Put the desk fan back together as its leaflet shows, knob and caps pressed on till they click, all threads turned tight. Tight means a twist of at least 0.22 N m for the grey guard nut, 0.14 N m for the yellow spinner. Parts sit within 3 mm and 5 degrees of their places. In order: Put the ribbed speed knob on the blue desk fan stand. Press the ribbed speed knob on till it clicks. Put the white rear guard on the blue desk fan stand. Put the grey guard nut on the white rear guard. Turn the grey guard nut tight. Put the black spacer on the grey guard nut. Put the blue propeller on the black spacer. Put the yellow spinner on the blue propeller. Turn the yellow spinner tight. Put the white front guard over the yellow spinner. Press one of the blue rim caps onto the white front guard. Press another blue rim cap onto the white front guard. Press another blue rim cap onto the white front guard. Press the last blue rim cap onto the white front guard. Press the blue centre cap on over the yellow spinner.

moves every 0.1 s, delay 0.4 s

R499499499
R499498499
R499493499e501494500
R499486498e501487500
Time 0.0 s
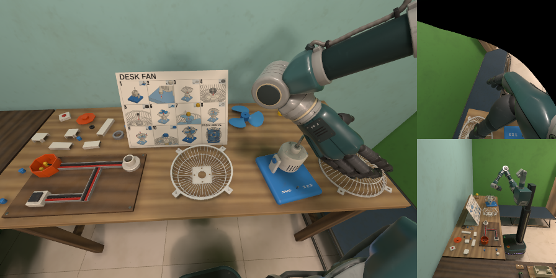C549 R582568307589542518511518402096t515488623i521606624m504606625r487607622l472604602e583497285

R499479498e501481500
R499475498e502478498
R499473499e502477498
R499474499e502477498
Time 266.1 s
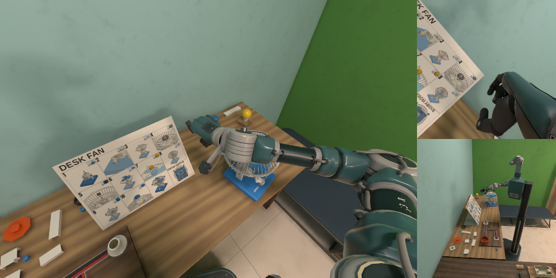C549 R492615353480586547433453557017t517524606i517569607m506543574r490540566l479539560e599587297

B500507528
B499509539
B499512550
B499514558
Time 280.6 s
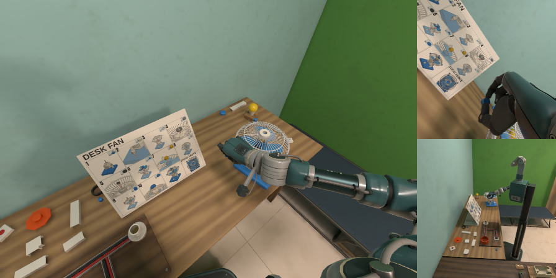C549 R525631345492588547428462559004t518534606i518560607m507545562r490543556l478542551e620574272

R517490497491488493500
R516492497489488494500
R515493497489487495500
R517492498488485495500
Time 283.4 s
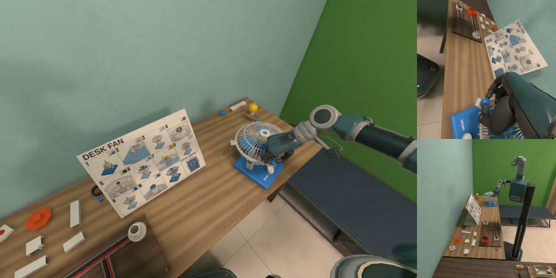C549 R560633336500600500400500494004t518534607i518560607m507545562r490543555l478542551e621565271

R496503500
R497504500
R498504500
R499504499
hold
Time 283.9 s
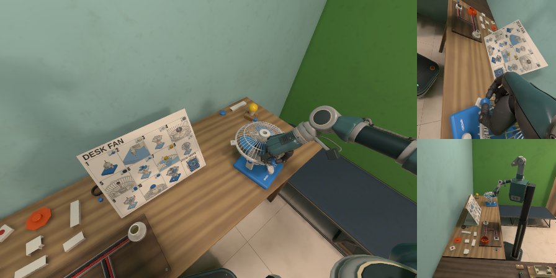C549 R560634337500600501400500494004t518534607i518560607m507545562r490543555l478542551e620566272

hold
hold
R499501499t500507497i501493496
R499503499
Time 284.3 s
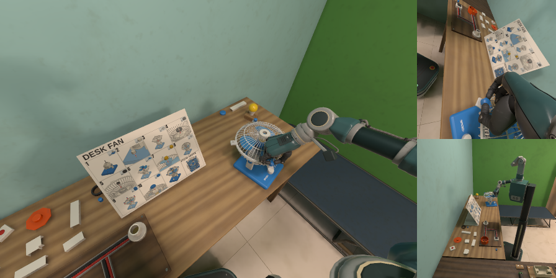C549 R559636337500600501400500494004t518534607i518560607m507545562r490543555l478542551e620566272

R499505499
R500506499
R500507498t502508497i502492496
R500508498t502510496i502490495
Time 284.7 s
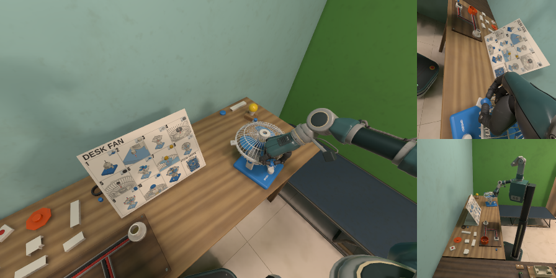C549 R559636337500600501400500494004t517534607i518560607m507545562r490543555l478542551e620567272

R500508498t502512495i502489495
Rt502514494i502487494
Rt502515493i503486493
R500506498t502517492i503485492
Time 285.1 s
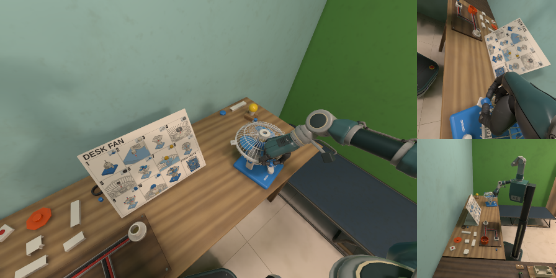C549 R560637338500600501400500494004t517534606i519560606m507545562r490543555l478542551e620567273

R500503498
R500499498
R500496498
R500494498
hold
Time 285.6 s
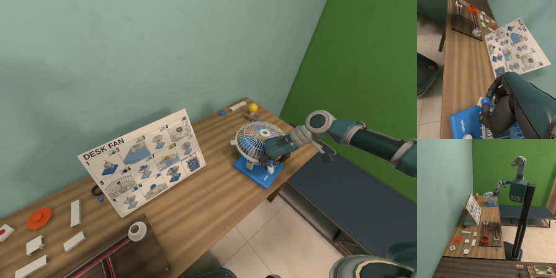C549 R560637338499600501400500494004t517534606i518560606m507545562r490543555l478542551e620567273

Ri503483489
hold
hold
R499496498
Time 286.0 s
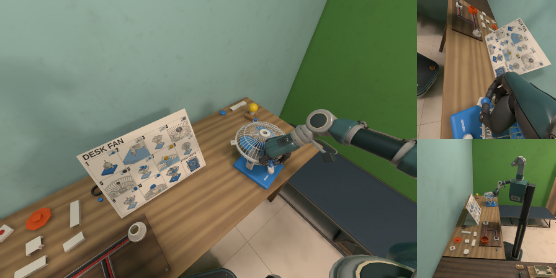C549 R560637337500600501400500494003t517535607i518561608m507545562r490543555l478542551e620567272

R499497498t502508496i501491495
R499499499t501500500i499500500
Rt500499500i499501500
R499500499t500498500i500502500
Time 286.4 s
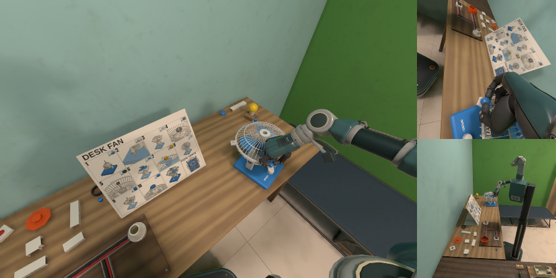C549 R560637337500600501400500494003t517535607i520561608m507545562r490543555l478542551e620566272

Rt500498500i500502500
Rt500497500i500503500
Rt500495500i499504500m500499504r500498504l501498502
Ri499503499m500499506r500499503l500499503
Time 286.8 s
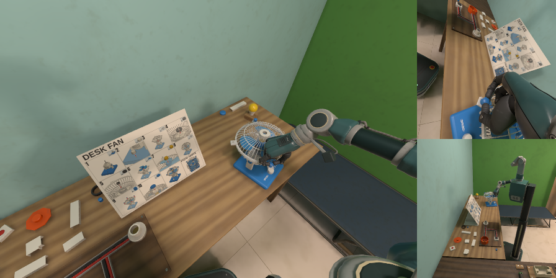C549 R560636337500600501400500494005t517534608i519562609m507545562r490543555l478542551e620567272

Rt501497499m500500507r500498506l501498506
Rt500498499m500500506l500499504
R499497499t500496500i499503500m500500505
R499491499t500496500m500500504r500500502l500500502
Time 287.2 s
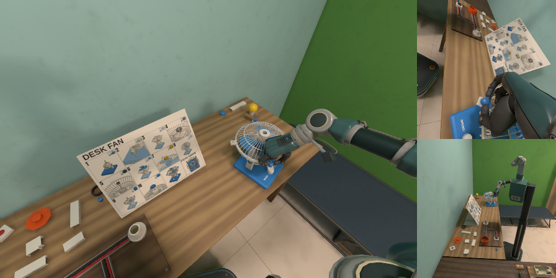C549 R560637337500600501400500494010t517530607i519566609m507544565r490542557l479541552e620567272

R499484499r500500502
R499479498r500500502l500500502
R499475498r500500502
R499472499
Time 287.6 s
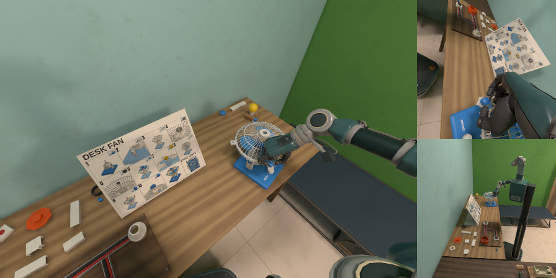C549 R559636337500600501400500494015t517526607i518568608m507544573r490541562l478540557e620566272

R499477499r500500502
R499487499
hold
hold
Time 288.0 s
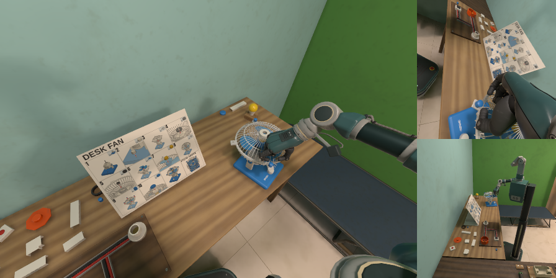C549 R560626337500600501400500494018t517524607i517569608m507544574r490541565l478540559e621564271

hold
hold
hold
R498500499
hold
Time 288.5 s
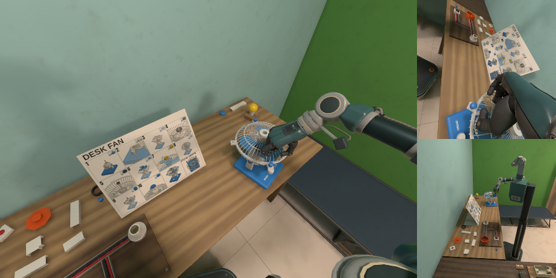C549 R560623337500600501400500494018t517524607i517569608m507544574r490541566l478540559e621564271

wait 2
R490491497500501500500
R481485496502503500500
R468485499509510500500
R461492502516516500500
R460499503520520503500
R464504503522520506500
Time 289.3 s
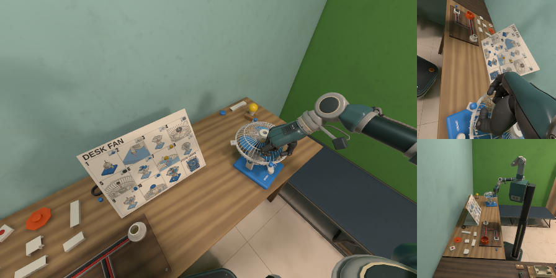C549 R556620337500600502400500495018t517524607i517569608m507544574r490541566l478540559e621563271

R471506502519517508500
R476507501514514508500
R480508501510512508500
R479509500508512508500
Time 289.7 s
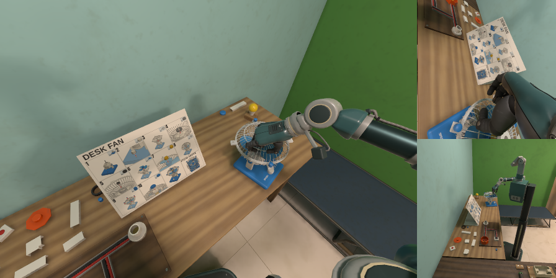C549 R542619340501597526402495520018t517524607i517569608m507544574r490541566l478540559e622562268

R478511500506514510500
R475513501504516512500
R473517502501518513500e490536511
R471522502499522516500
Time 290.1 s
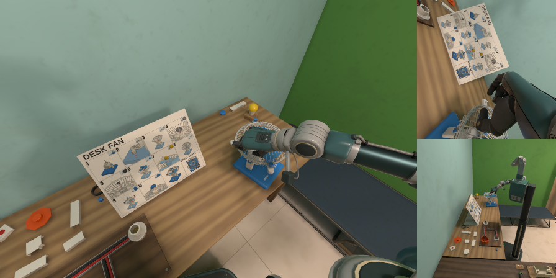C549 R533622342497591541409481537018t517524607i517569608m507544574r490541566l478540559e622564268

R470527500497525518500
R470531496497526518500
R473534492497525516500
R478535488497522513500
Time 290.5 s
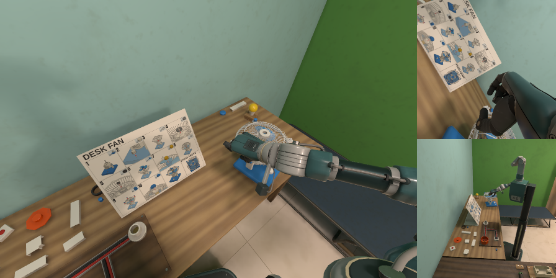C549 R524628343492589545423466554018t517524607i517569608m507544574r490541566l478540559e618578273

R484531487497517509500e476543487
R489524488498511505500e484528489
R494516492500506502500e491515492
R497508495500503501500
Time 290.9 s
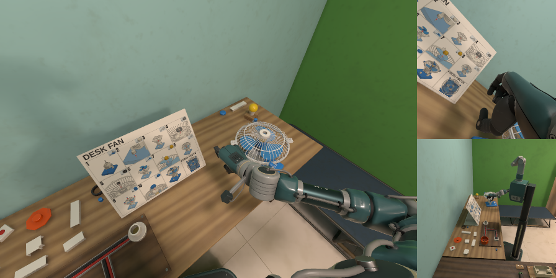C549 R512643340486589544460454579018t517524607i517569608m507544574r490541566l478540559e607603270

hold
hold
hold
R499499499 B500503503
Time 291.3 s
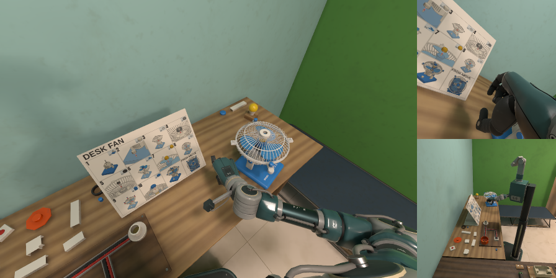C549 R509650337486588544471453584018t517524607i517569608m507544574r490541566l478540559e602612267

B498511513
B495524528
B491538545
B489550559
B486558569
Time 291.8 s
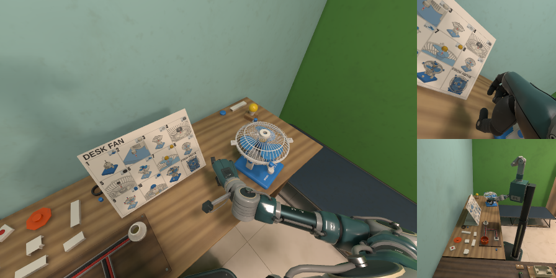C549 R509650337485589544472454584018t517524607i517569608m507544574r490541566l478540559e600612268

B485563574
B484564576
B484563574
B485558569
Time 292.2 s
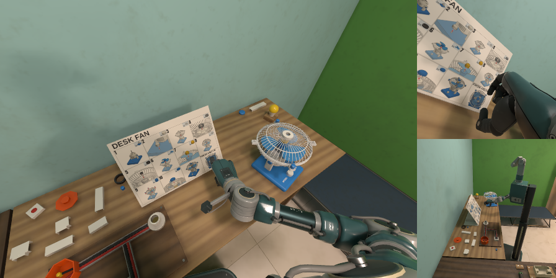C549 R508650337485589544472454584018t517524607i517569608m507544574r490541566l478540559e596612268

B488550560
B491539547
B494526532
B497512515
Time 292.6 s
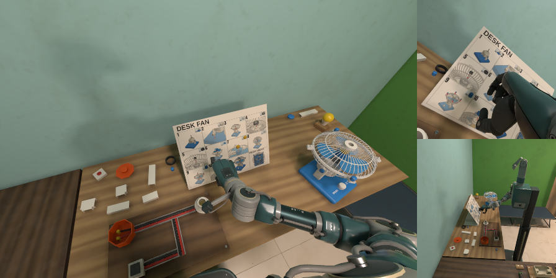C549 R509650337486589544472454584018t517524607i517569608m507544574r490541566l478540559e599612268

hold
hold
hold
hold
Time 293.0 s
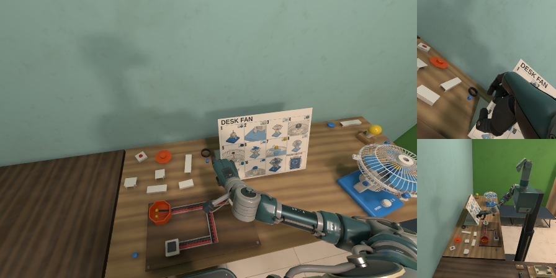C549 R510650337486589544472454584018t517524607i517569608m507544574r490541566l478540559e604612268

hold
hold
hold
hold
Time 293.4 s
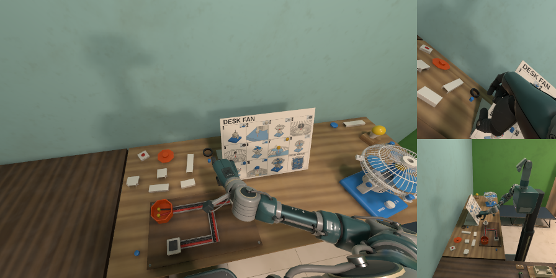C549 R509650337486589544472454584018t517524607i517569608m507544574r490541566l478540559e601612267

R491500508
R481500518
R473501531501500501500
R471504539502500502500
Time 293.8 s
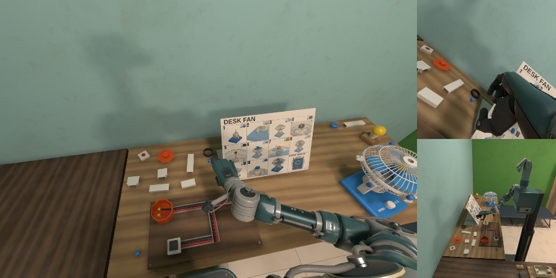C549 R509650337486589544472454584018t517524607i517569608m507544574r490541566l478540559e602612267

R472507545503499504500e470513523
R475511547503499504500e470509523
R479516548499500501500e470503528
R483519547492502498500
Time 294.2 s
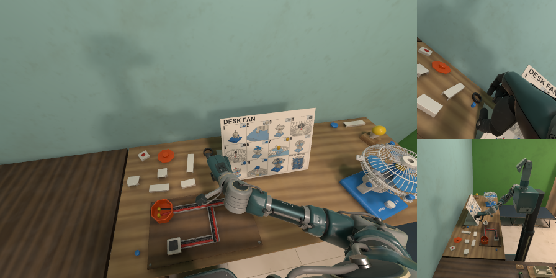C549 R502650346485588545472453584018t517524607i517569608m507544574r490541566l478540559e592618274

R489518537486511499500
R495515523483520502500
R499513510483526503500
R502512505484528502500e464508509
